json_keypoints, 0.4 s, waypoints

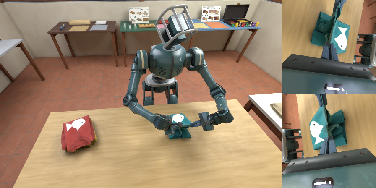R 496 -59 95, -29 58 -77, 94 0 -35, 4. L 500 71 94, -29 -57 -77, -93 0 36, 4. Base. Camera 926 -335 842, -71 10 -70, 13 99 1
{"right": {"points": [530.3, -128.0, 186.9, 484.6, -59.0, 99.2, 506.9, -58.9, 90.9]}, "left": {"points": [535.2, 139.4, 186.1, 488.7, 70.8, 98.5, 510.9, 70.8, 89.9]}, "base": [0.0, 0.0, 0.000]}

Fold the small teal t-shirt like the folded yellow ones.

{"right": {"points": [544.0, -141.8, 167.3, 495.8, -73.3, 80.8, 514.2, -73.3, 72.9]}, "left": {"points": [549.5, 124.7, 165.9, 498.4, 56.1, 81.0, 519.6, 56.1, 71.4]}, "base": [0.1, 0.0, 0.000]}
